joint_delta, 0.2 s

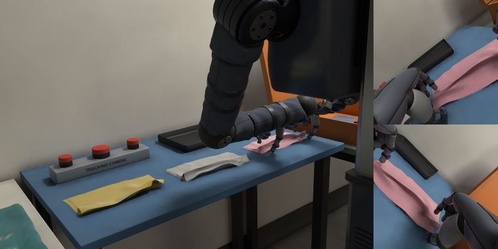R joints -36 54 -4 123 2 -26 41, 386 -316 27, 30 1 -95, 93 22 30, 28, tips 15 17 125, 15 77 126, 6 43 74, -10 40 66, -21 39 59. L joints 30 -3 -92 94 -24 -102 93, 375 -125 28, 29 1 -96, -95 -11 -29, 29, tips 15 -16 124, 15 -77 126, 7 -44 74, -10 -41 66, -22 -39 60. Torso joints 753. Base. Camera -507 734 441, 82 -51 -26, -54 -84 -6

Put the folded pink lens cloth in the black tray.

R487517511517514485506501t500500500i500500500m500500499r500500500l500500500 L500499504514503487491501t500500500i500500500r500500500l500500500 B500500500
